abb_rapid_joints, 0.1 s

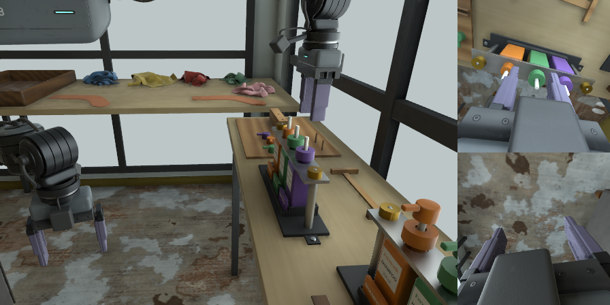R joints 7 -5 -37 91 0 -99 38, 391 24 751, 0 0 -100, 0 -100 0, 94. L joints 112 -4 114 99 65 18 -107, 430 513 990, 0 0 -100, 98 -22 0, 47. Torso joints 420. Base. Camera 938 128 1163, -85 34 -40, 37 93 1
T_ROB_R: MoveAbsJ [6.8,-5.3,-37.1,90.7,-0.2,-99.2,37.7], vmax, fine, tool0;
T_ROB_R: g_MoveTo 94.0;
T_ROB_L: MoveAbsJ [111.9,-4.2,113.5,99.4,65.1,18.0,-107.2], vmax, fine, tool0;
T_ROB_L: g_MoveTo 47.2;
Set_torso [419.8];
Set_base [0.0,0.0,0.0];

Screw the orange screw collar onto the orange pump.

T_ROB_R: MoveAbsJ [6.8,-5.2,-37.2,90.6,-0.2,-99.2,37.7], vmax, fine, tool0;
T_ROB_L: MoveAbsJ [112.5,0.2,113.8,102.1,62.3,17.1,-90.3], vmax, fine, tool0;
Set_base [0.1,-0.1,0.0];
